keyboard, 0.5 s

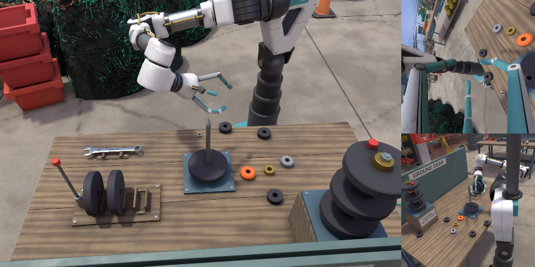R 69 690 827, 72 58 38, -55 81 -18, 68, tips 0 -41 199, 35 20 199, -35 20 199. Base. Camera 971, -1 73 68, 100 1 0

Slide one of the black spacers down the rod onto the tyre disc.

> d103 r55 w29 k3 q25 j8
